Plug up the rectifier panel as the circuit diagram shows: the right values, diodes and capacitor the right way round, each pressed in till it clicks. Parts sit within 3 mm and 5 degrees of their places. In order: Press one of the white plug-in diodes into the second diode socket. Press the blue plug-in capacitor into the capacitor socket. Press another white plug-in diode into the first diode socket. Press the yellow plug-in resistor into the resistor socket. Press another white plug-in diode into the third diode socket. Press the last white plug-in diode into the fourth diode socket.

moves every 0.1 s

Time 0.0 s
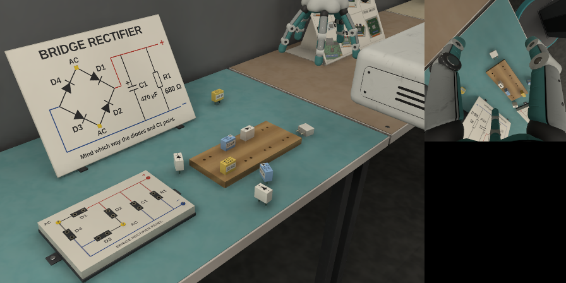C532 R567594514500600500426500433158t500410647i585472647m553573647r447573647l415472647e588451455

R501499499t500501500i498501500m499499500r501499500l502501500
Rt500502500i495502501m497496501r503496501l505502501
Rt500523507i486505505m491488505r509488505l514505505
Rt500523506i486505504m491488504r509488504l514505504
Rt500523506i486505504m491488504r509488504l514505504
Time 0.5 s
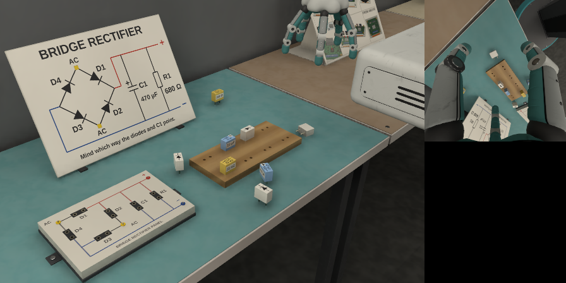C532 R567594514500600500426500433138t500427652i575476650m546564650r454564650l425476650e588451455

Rt500515502i486504503m491488503r509488503l514504503
Rt500511501i485504502m491488502r509488502l515504502
Rt500508499i485504501m491488501r509488501l515504501
Rt500506499i486505501m491488501r509488501l514505501
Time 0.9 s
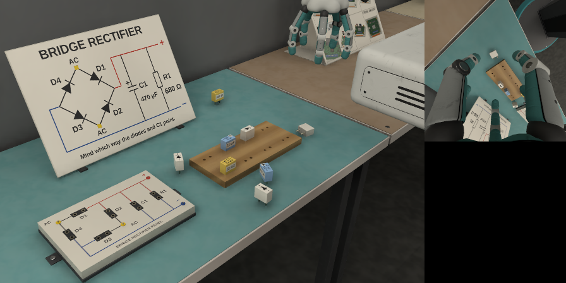C532 R567594514500600500426500433104t500443654i558481653m536550653r464550653l442481653e588451455

Rt500506499i489504500m491488500r509488500l514505500
Rt500509498i491503499m493490499r509488499l511504499
Rt500509498r509488499
Rt500509497i496501499m497495499r508488498l505502499
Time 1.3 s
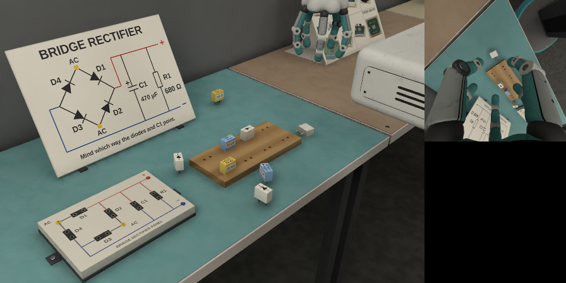C532 R567594514500600500426500433076t500453652i546485652m527538652r474536652l456486652e588451455

Rt500508496i496501498m497496498r508488497l505502498
Rt500508495i496501498m497496498r508488496
Rt500505497i496501498m498497498r508489496l504501498
R501499499i496502498m498496498r508489495l504501498
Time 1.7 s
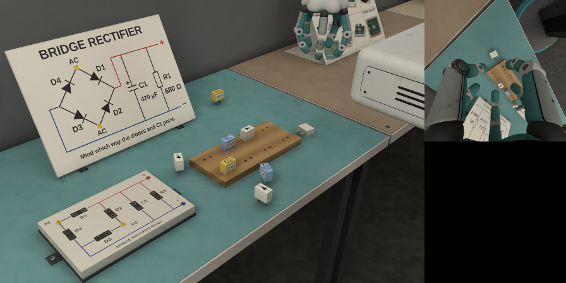C532 R567594514500600500426500433055t500462647i542486650m524533650r483523649l461487650e588451455

Rt500501500i495502498m498496498r508489495l504501498
Ri495502498m497496498r508489494l504501498
Ri496501498m497497498r508490494l504501498
Ri497501498m498498498r507490493l503501498
